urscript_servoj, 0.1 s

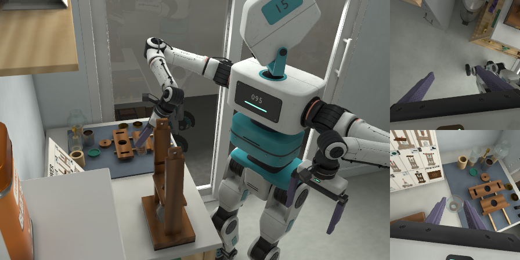R joints 114 56 -117 128 71 -95 -59, 428 -333 212, 29 -43 -85, -78 -62 4, 53. L joints 141 83 -124 124 -76 101 -139, 329 369 267, 0 0 -100, 0 -100 0, 128. Torso joints 386. Base. Camera 1129 646 1042, -60 -58 -54, -72 69 5
servoj([1.9879, 0.9693, -2.0344, 2.2346, 1.2397, -1.6640, -1.0215]) # right
rq_move(149) # right
servoj([2.4527, 1.4438, -2.1576, 2.1645, -1.3234, 1.7548, -2.4299]) # left
rq_move(0) # left
set_torso([0.386])
set_base([0.000, 0.000, 0.0000])

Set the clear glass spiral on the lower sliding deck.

servoj([1.9743, 0.8521, -1.9666, 2.3046, 1.3409, -1.7178, -0.8702]) # right
rq_move(164) # right
servoj([2.4530, 1.4450, -2.1572, 2.1645, -1.3234, 1.7551, -2.4306]) # left
set_base([0.000, 0.000, 0.0002])
